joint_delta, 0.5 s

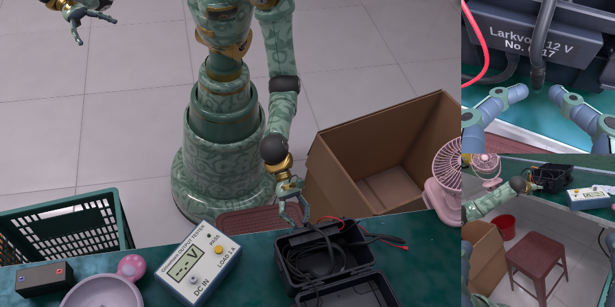R joints 29 42 -5 119 115 -75 48, 351 -100 268, 5 97 -24, 100 -6 -3, 83, tips 0 -50 96, 0 49 97. L joints 5 16 27 99 -23 -53 139, 376 489 45, 48 75 -46, 87 -49 11, 12, tips 0 12 95, 0 -11 95. Torso joints 326. Camera 806 612 850, -49 -35 -80, -59 80 1

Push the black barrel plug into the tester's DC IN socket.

L526520505437513531499506t500503501i500497502
